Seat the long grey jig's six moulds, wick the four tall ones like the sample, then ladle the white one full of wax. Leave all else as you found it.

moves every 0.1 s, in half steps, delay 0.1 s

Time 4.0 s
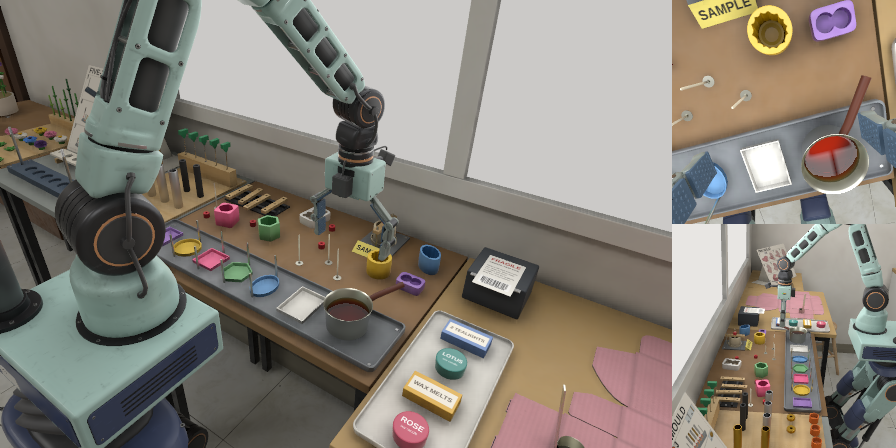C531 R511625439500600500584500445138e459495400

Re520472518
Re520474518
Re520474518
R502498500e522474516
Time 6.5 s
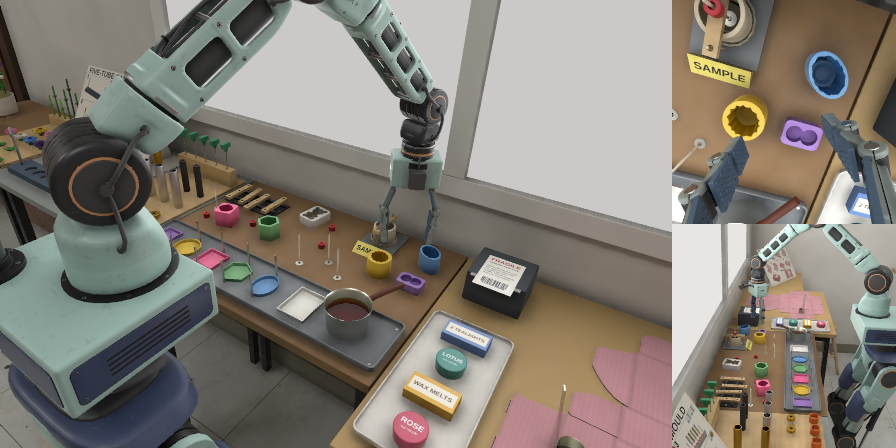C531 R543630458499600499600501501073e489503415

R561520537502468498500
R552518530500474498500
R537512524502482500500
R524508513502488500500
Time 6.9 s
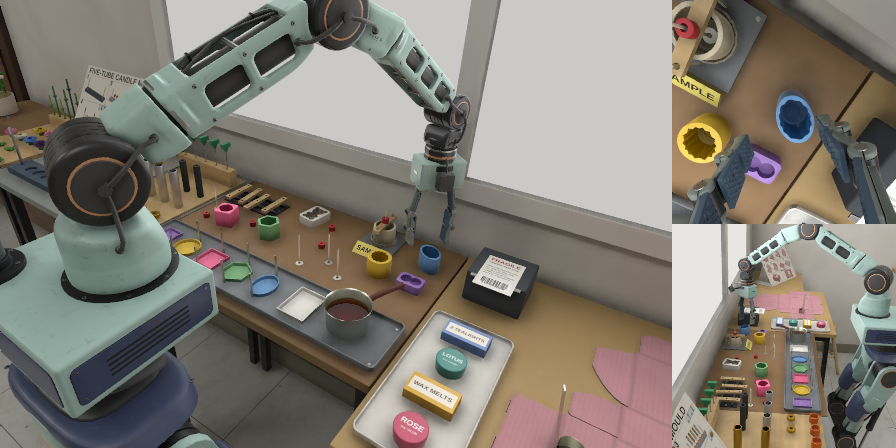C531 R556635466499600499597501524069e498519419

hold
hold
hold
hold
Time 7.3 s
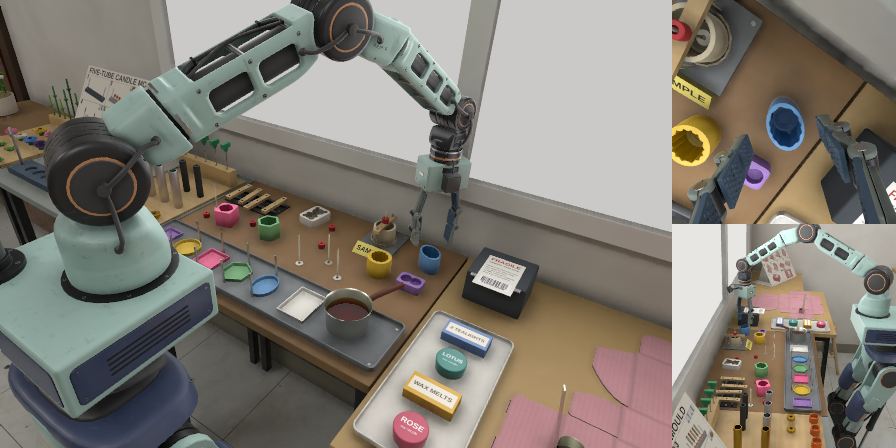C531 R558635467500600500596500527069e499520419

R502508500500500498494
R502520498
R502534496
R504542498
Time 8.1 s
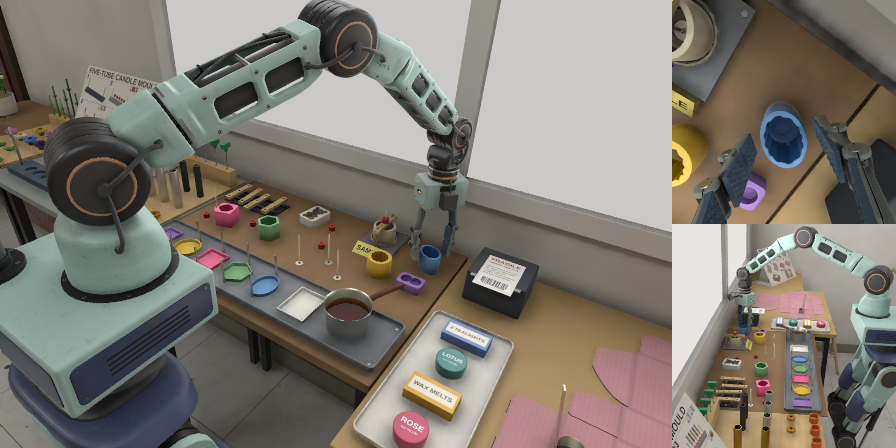C531 R558646466500600500596500527063e501526420

R500506500
hold
R500500500500500500477
hold
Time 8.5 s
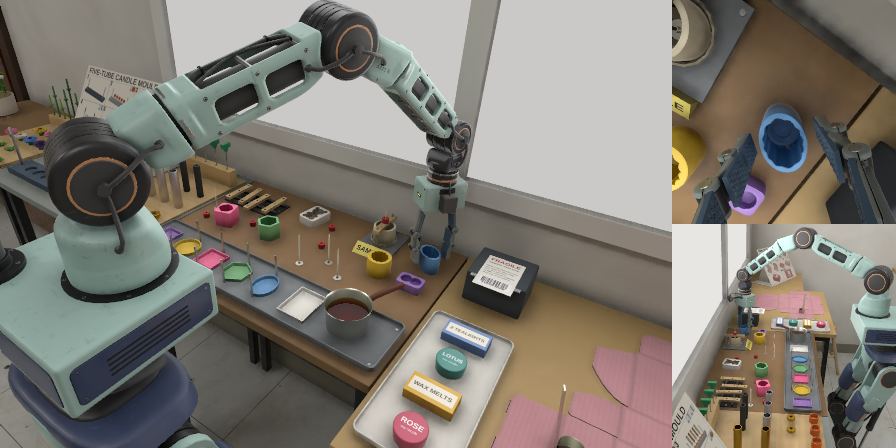C531 R558647466501600500596499527063e501527420

hold
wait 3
R500500498500500500495
hold
hold
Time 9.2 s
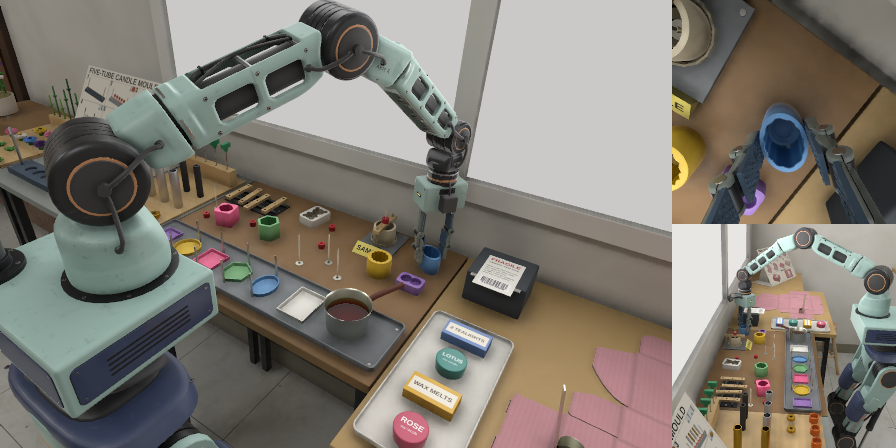C531 R558647466501600500596499527044e501526420

hold
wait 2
R500486500
R498468500
R490444499500504500500
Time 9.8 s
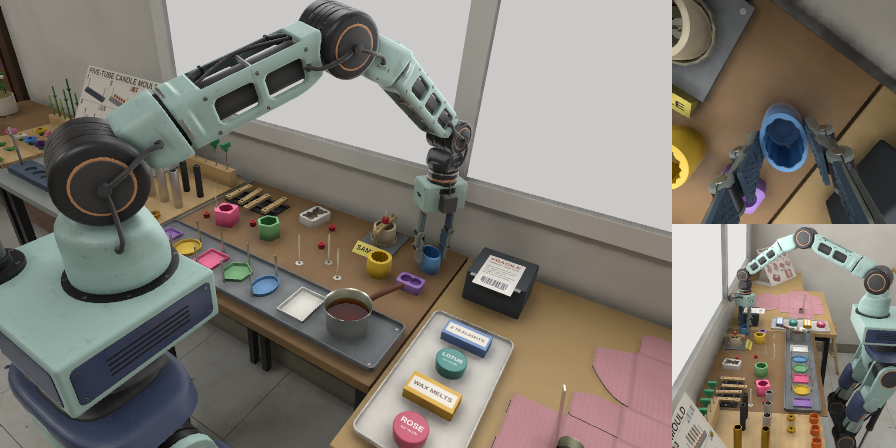C531 R558645466501600500596499527044e501524420

R481428496500506502500
R461426490500510502500
R440436483500516500500
R419452479500522500500
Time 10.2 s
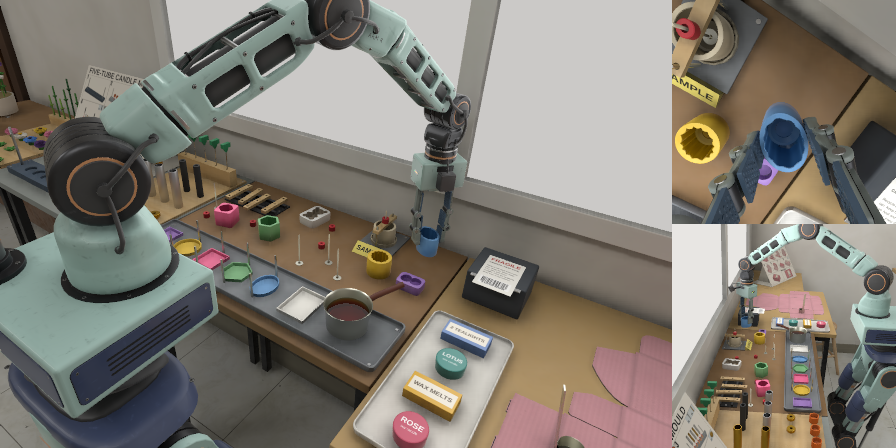C531 R553632465500600500598500522044e496514417

R407468477498524502500
R400480475498526502500
R398486474498528502500
R398488474500526502500
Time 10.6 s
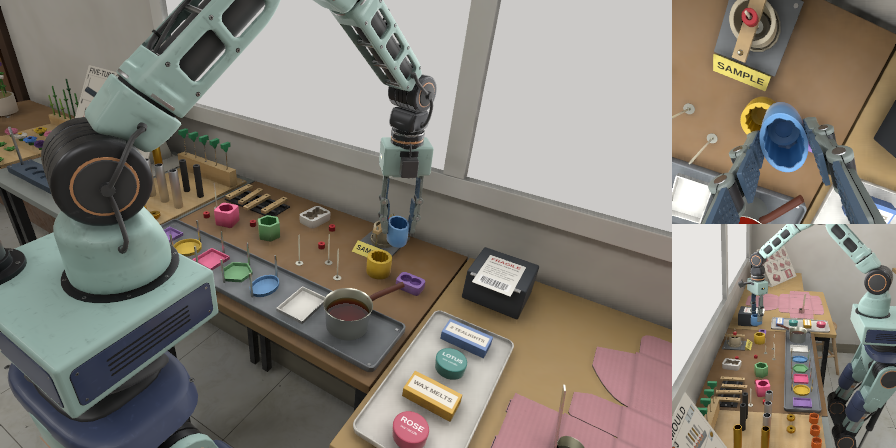C531 R534624460501600500600499505044e483497414

R396488474500526502500
R398488474498528502500
R398488474498528502500
R396488474500526500500
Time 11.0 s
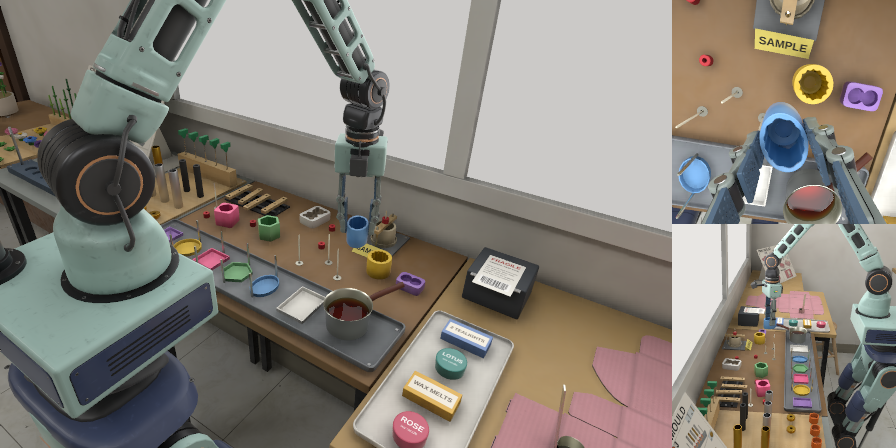C531 R512621454501600500599499484044e470486411

R396488474500526500500
R398490474498528502500
R398494476498528502500
R407504477500524502500
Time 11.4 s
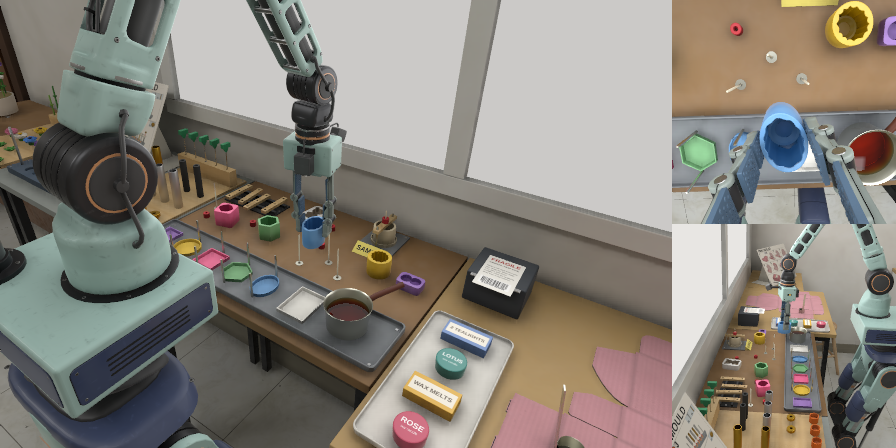C531 R486619447501600500592499461044e452476406

R413518478500522502500
R431538482500518502500
R450558488498514502500
R473570493
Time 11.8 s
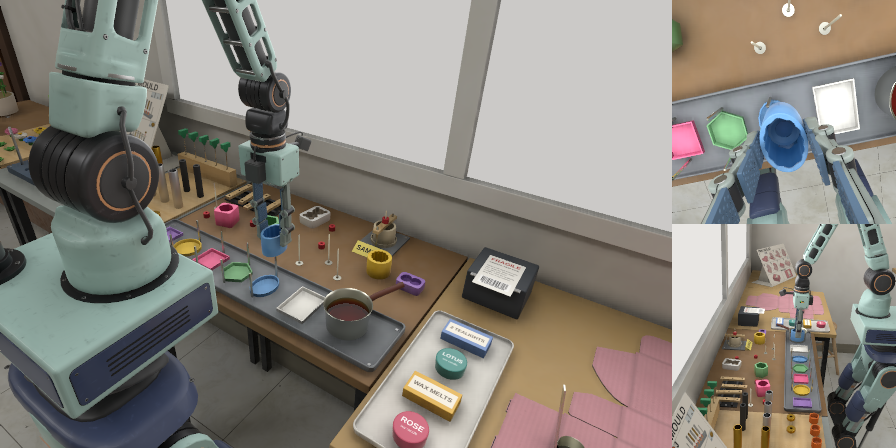C531 R469625442501600500585499448044e448477409

R488570497500502500500
R496552498
R500532498
R500514500
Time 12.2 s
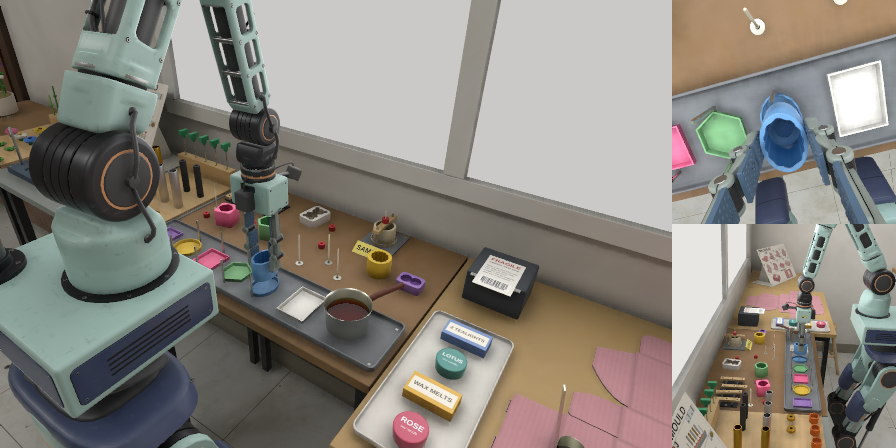C531 R466637442500600499584499446044e453483419

hold
hold
hold
R498510500
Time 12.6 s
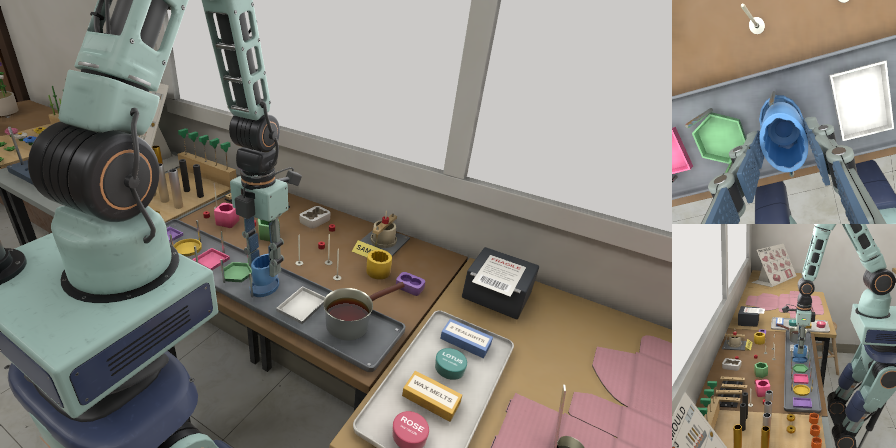C531 R466639442500600500584499446044e454484421

R496520502500498500500
R496524502
R498522502
R500516500
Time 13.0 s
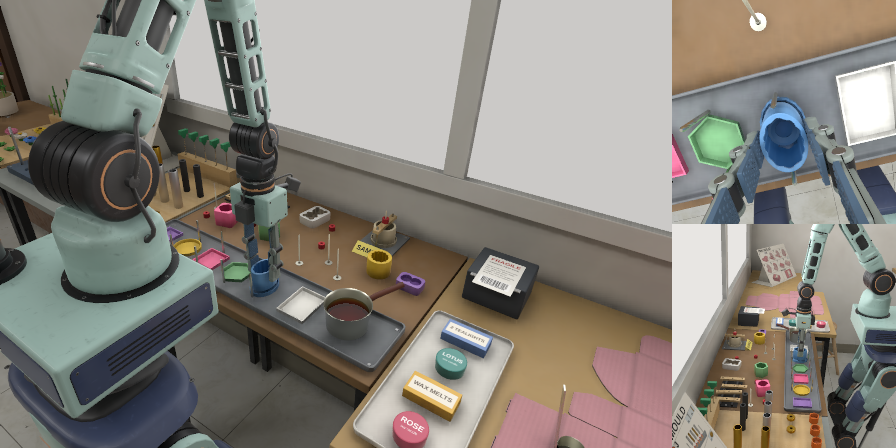C531 R466643442500600499584499446044e455487424

R500510500
hold
R500502500
hold
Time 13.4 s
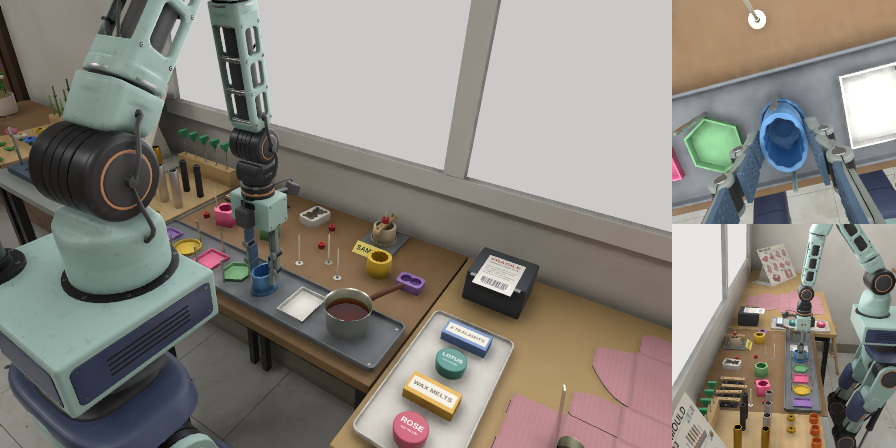C531 R466645442500600500584500446044e456489426

hold
R500500500
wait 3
R500500500500500500510
hold
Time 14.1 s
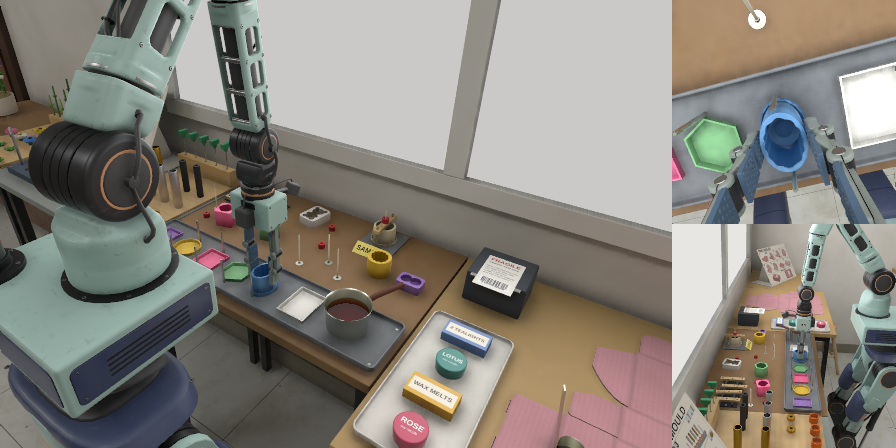C531 R466645442500600500584500446044e456489426

hold
hold
R500494500
R500482500
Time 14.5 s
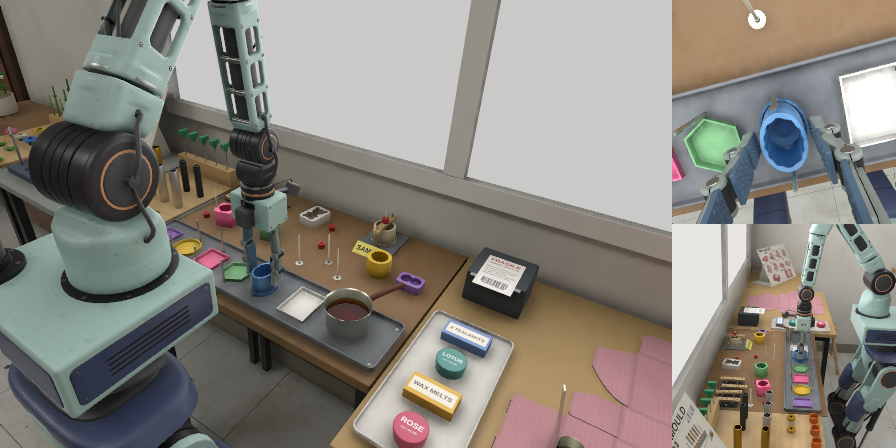C531 R466645442500600500584499446054e456489426

R502466500500498500500
R508446501500494500500
R520440502500488500510
R540456501500478500500
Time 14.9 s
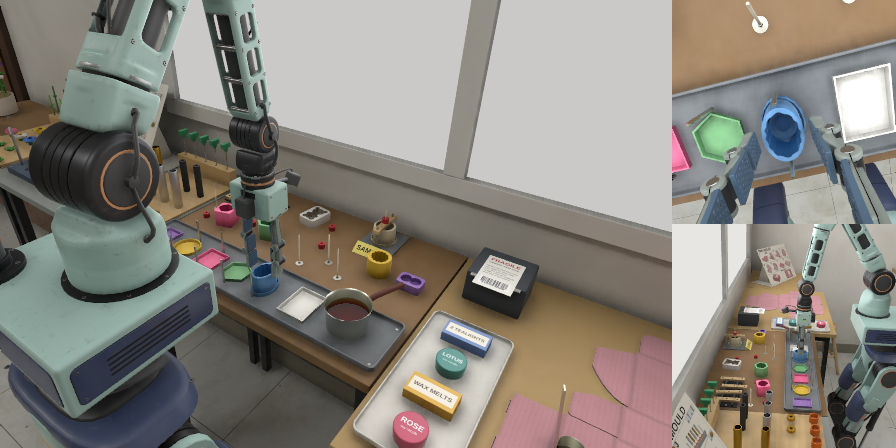C531 R467636442501600500586499449054e453481416

R557474503498470500500
R563490503498466502500
R563498503500464500500
R567504502500464500500
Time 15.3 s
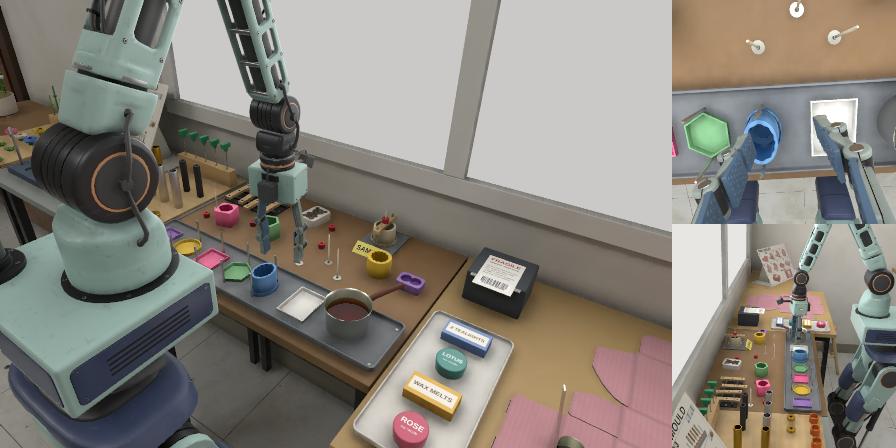C531 R477631443500600499594500467064e457481412

R565508505500464500500
R565510505500464500500
R565508503500462500500
R565508503500462498500
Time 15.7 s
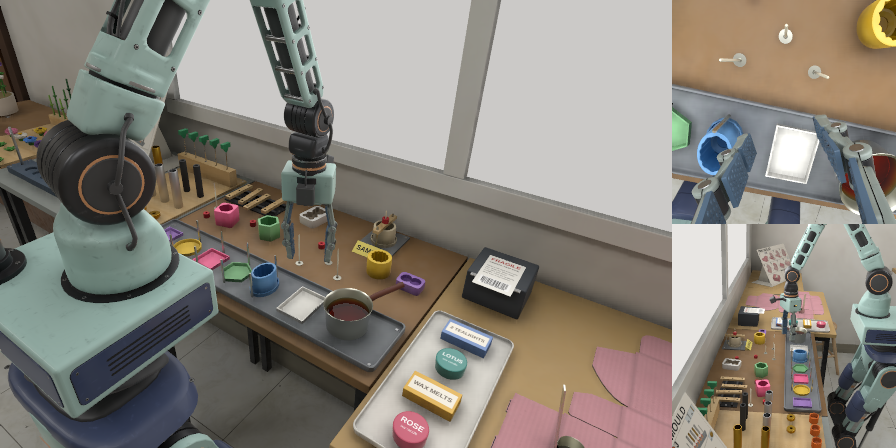C531 R491632444500600500600500494064e468484410

R565508505500464498500
R565508505500464500500
R567508504500464500500
R563508503500464500500
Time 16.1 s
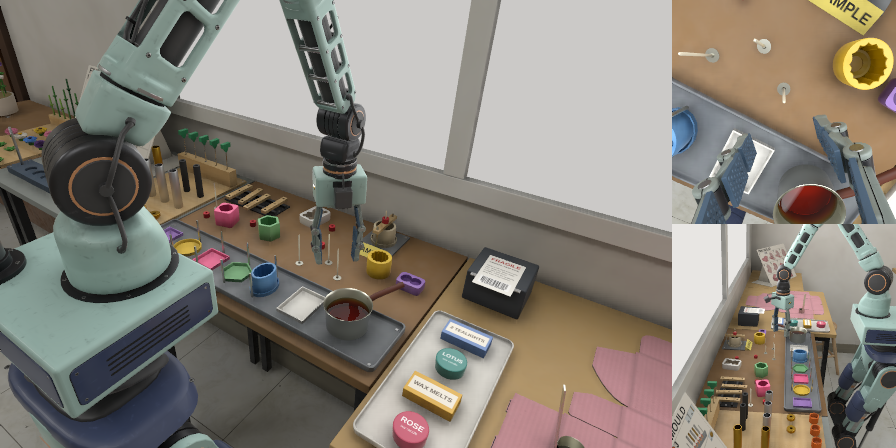C531 R506634445500600499597500523064e478489408

R563508503500464500500
R565510503502464498500
R565510503502464498500
R565508505500464500500
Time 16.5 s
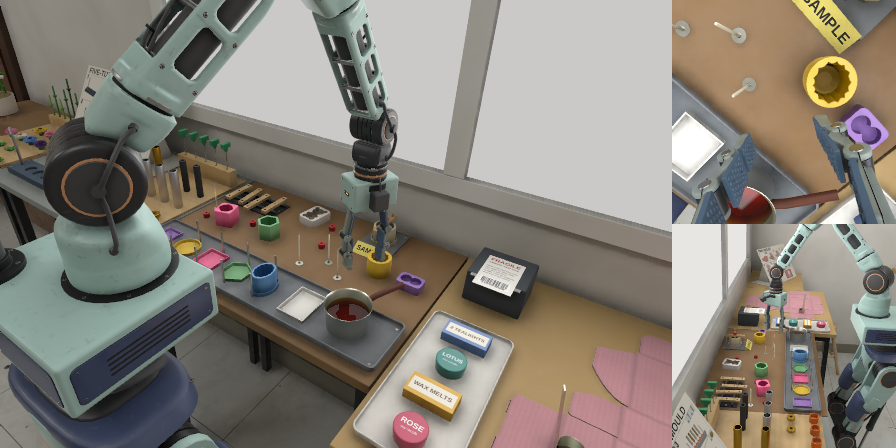C531 R520636445500600500588500548064e487495405

R565508505500464500500
R565510503500464500500
R563512503500464500500
R553512502500468498500
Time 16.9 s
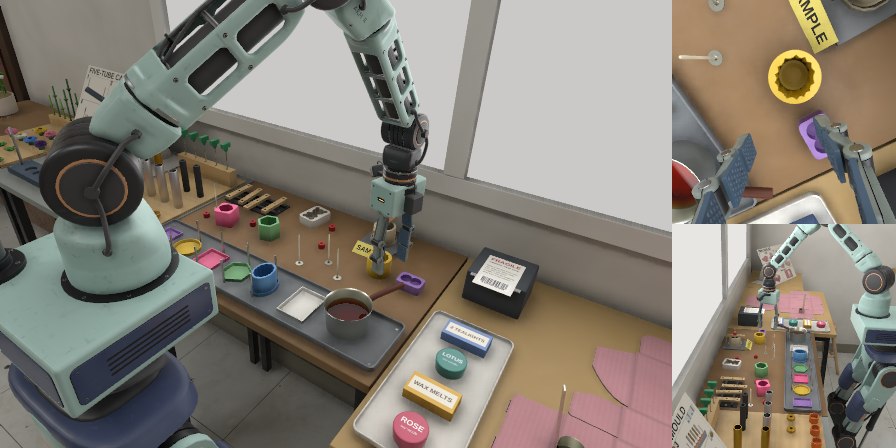C531 R536638446499600499568501573064e498505401

R541510503500476498500
R530510502500484498500
R518510502502492500500
R506504501502496500500
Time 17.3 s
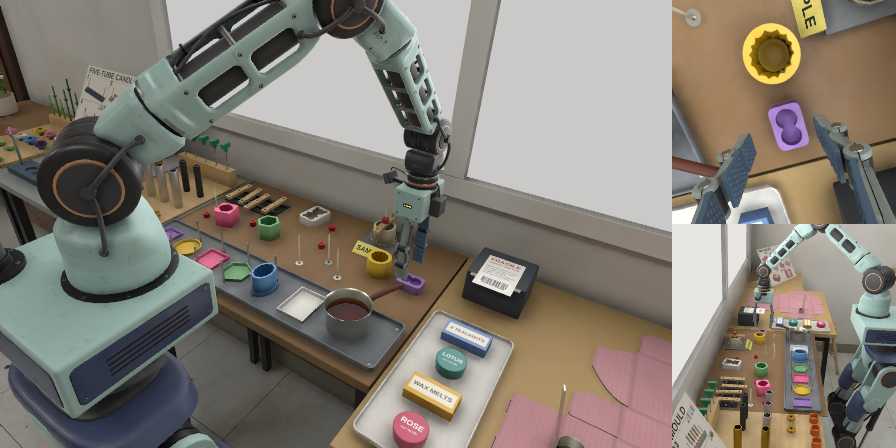C531 R544640447500600499556501583064e501509400

hold
hold
hold
R500512500500500500494
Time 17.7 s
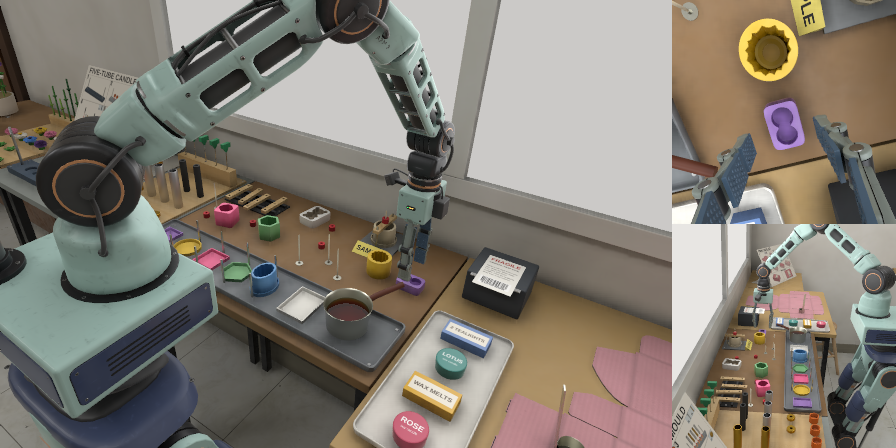C531 R545641447500600500555500584064e502510400

R500526500
R502534500
R502536500
R500528500
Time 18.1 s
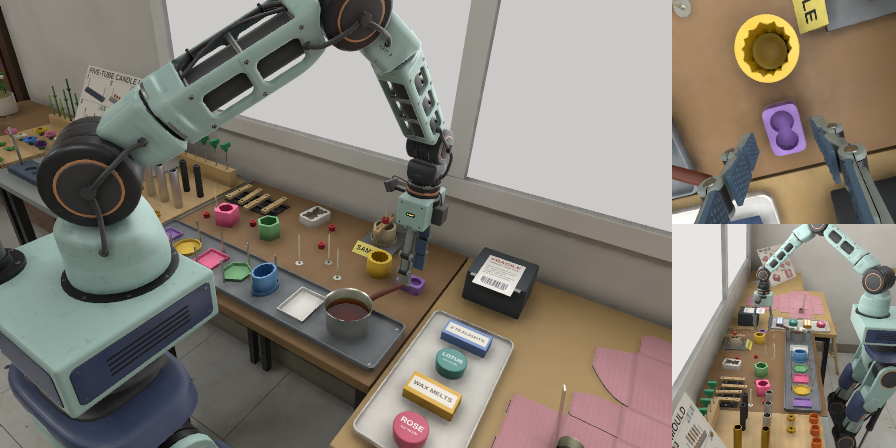C531 R545645447500600500555500584058e504513401

R498518500
R500508500
hold
hold
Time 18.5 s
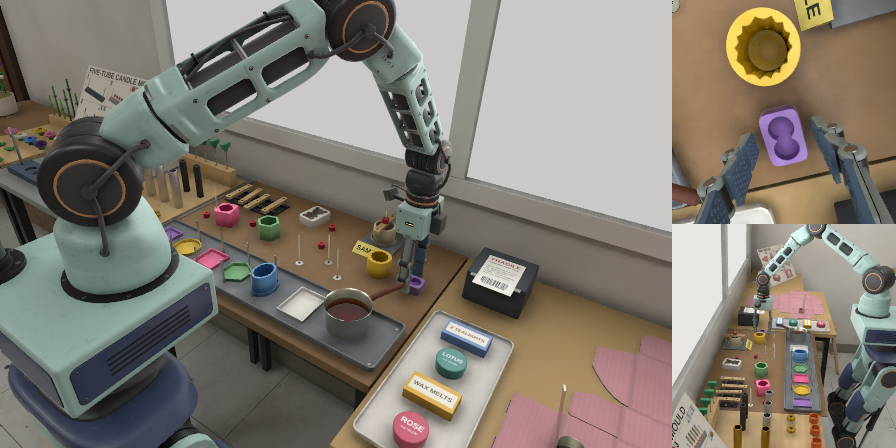C531 R545650447500600500555500584058e505515402

R500498500500500500475
hold
R500500500
hold
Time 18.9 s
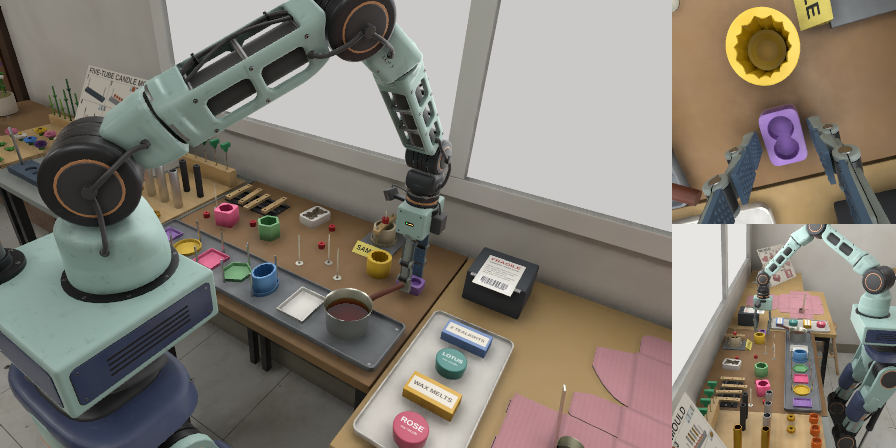C531 R545650447500600500555500584046e505515402

hold
hold
hold
R500500500500500500493
R500500500500500500504
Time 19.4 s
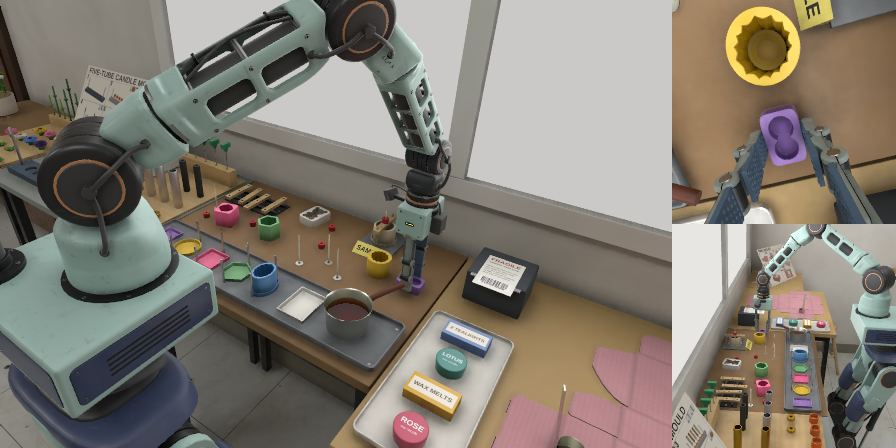C531 R545650447500600500555500584038e505515402

hold
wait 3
R500486500
R498466500
R492436501500502500500
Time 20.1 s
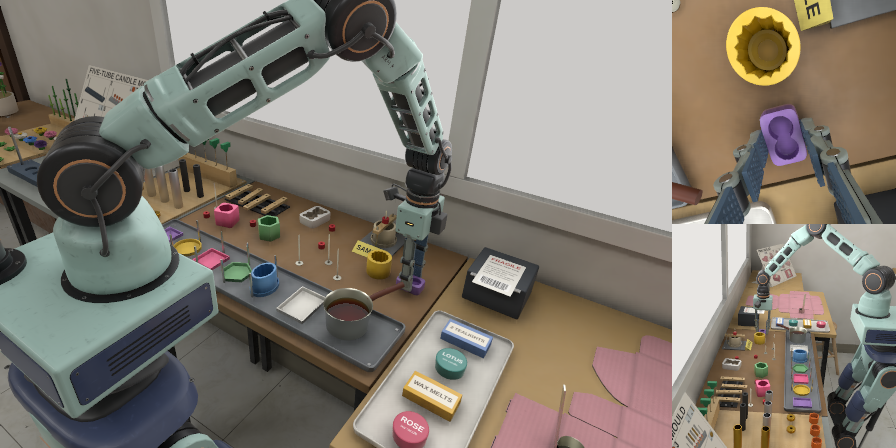C531 R545649447500600500555500584037e504515401

R484416504500504500500
R467418510500510500500
R448434516500516500500
R424456523498524500500
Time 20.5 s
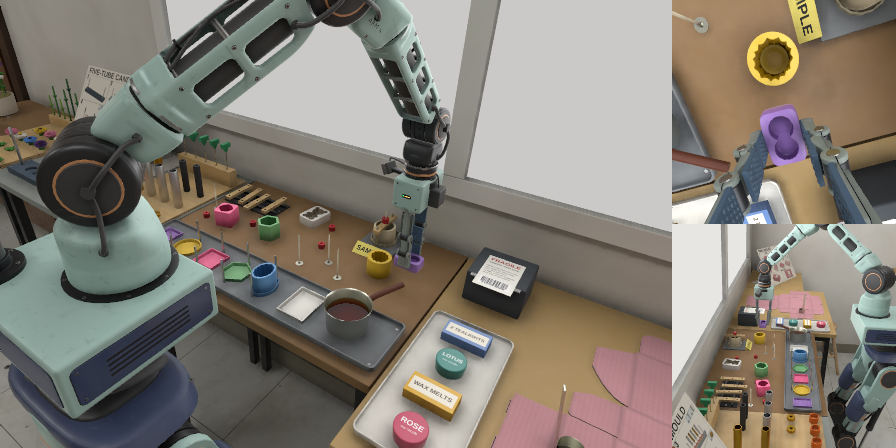C531 R541633448501600500558499581037e498504399

R408476525498528502500
R399488528500532502500
R395496530500532500500
R393500531500532500500
